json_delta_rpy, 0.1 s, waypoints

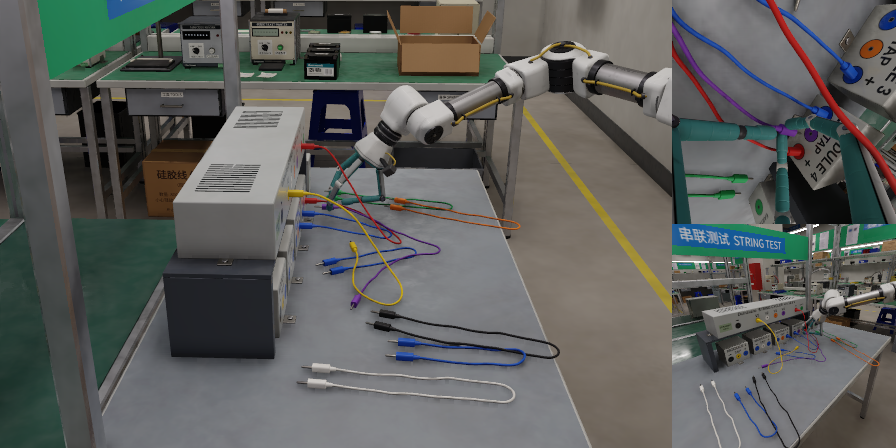R 815 -434 818, 58 -1 -82, 82 0 58, 12, tips 0 -16 168, 10 3 197, -10 3 196. Base. Camera 736 1152 1460, 4 -92 -40, -100 -4 0

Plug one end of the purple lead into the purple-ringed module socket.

{"arm": {"position": {"x": 13.4, "y": 1.1, "z": -0.8}, "rotation": {"roll": 0.3, "pitch": 0.3, "yaw": 0.0}, "grip": 0.00, "thumb": {"thumb_x": 0.0, "thumb_y": 0.2, "thumb_z": 0.2}, "index": {"index_x": -10.9, "index_y": -1.6, "index_z": -3.4}, "middle": {"middle_x": 10.9, "middle_y": -2.3, "middle_z": -3.5}}, "base": {"forward": 0.1, "left": 0.1, "turn_left": 0.0}}
